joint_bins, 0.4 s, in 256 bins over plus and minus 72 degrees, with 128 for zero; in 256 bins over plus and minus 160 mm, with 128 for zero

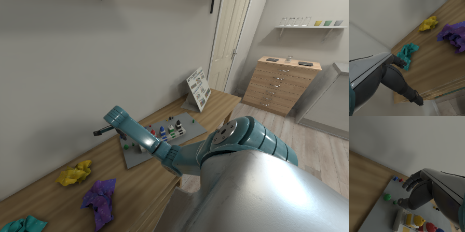R joints 36 11 -6 99 -10 -98 35, 563 -316 901, -1 -1 -100, 81 -59 0, 33, tips 15 23 124, 24 71 126, 7 71 125. L joints 12 9 -17 144 0 -114 19, 374 179 914, -6 0 -100, -100 0 6, 96, tips 15 12 123, 21 -106 124, 4 -106 125. Torso joints 302. Base. Head -60 38. Camera 114 -75 1370, 39 -68 -61, -87 -50 0

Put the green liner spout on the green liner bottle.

122 129 127 120 135 146 122 88 128 128 128 128 128 128 128 128 128 128 128 128 128 128 128 128 255 128 128 128 128 128 128 128 128 128 128 128 128 128 128 128
